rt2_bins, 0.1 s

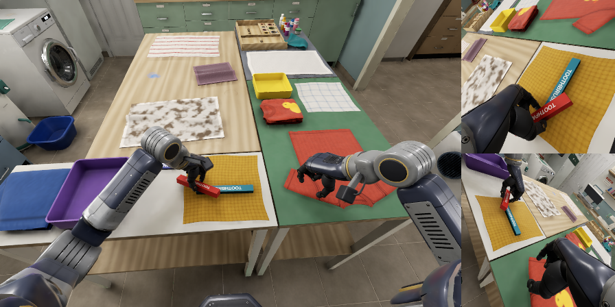R 400 -239 125, 0 0 -100, 82 57 0, 28, tips 15 17 124, 15 76 125, 7 44 74, -10 40 66, -22 39 59. L 471 82 48, -26 7 -96, -85 46 26, 10, tips 15 -29 124, 16 -63 125, 7 -46 63, -10 -43 56, -22 -42 51. Base. Camera 110 -5 620, 65 -3 -76, -5 -100 0

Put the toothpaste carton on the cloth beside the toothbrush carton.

0 128 128 128 128 128 128 182 128 128 128 128 128 128 128 128 128 128 128 128 128 128 128 133 118 128 131 133 141 255 128 128 128 128 128 128 128 128 128 128 128 128 128 128 128 128 128 128
